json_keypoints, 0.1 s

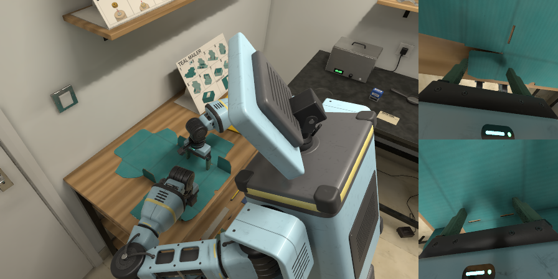R 518 -93 815, 0 -1 -100, 100 1 0, 102. L 403 129 829, 0 -5 -100, -1 -100 5, 86. Base. Camera 1 548 1802, 40 -57 -72, -81 -58 1
{"right": {"points": [517.7, -92.1, 934.9, 456.7, -93.8, 814.9, 578.6, -92.8, 814.9]}, "left": {"points": [402.6, 135.1, 948.6, 402.1, 75.6, 831.7, 403.5, 181.5, 825.9]}, "base": [0.0, 0.0, 0.000]}

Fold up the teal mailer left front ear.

{"right": {"points": [517.5, -92.0, 925.0, 455.9, -93.8, 805.3, 577.7, -92.9, 804.6]}, "left": {"points": [404.7, 130.7, 965.9, 403.8, 64.8, 852.7, 406.0, 169.0, 840.7]}}
